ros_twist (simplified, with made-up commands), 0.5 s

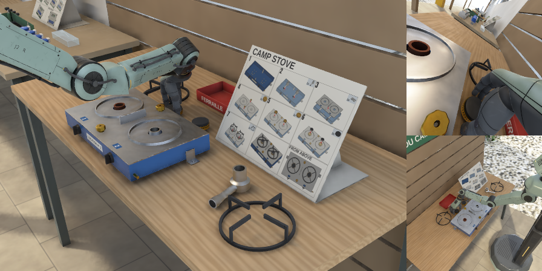R 739 187 847, 0 0 -100, 30 95 0, 69, tips 20 12 148, 27 100 150, 5 100 150, -17 100 146. Base. Camera -78 -1112 1558, 51 72 -47, 79 -61 -6

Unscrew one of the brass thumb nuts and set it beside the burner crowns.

twist: {linear: {x: -0.033, y: -0.005, z: 0.143}, angular: {x: 0.00, y: 0.00, z: -0.10}}
gripper: {position: 0.053}
thumb: {thumb_x: 0.000, thumb_y: 0.019, thumb_z: 0.000}
index: {index_x: 0.000, index_y: -0.015, index_z: 0.000}
middle: {middle_x: 0.000, middle_y: -0.016, middle_z: 0.000}
ring: {ring_x: 0.000, ring_y: -0.018, ring_z: 0.000}
cmd_vel: {linear: {x: 0.000, y: 0.000}, angular: {z: 0.000}}
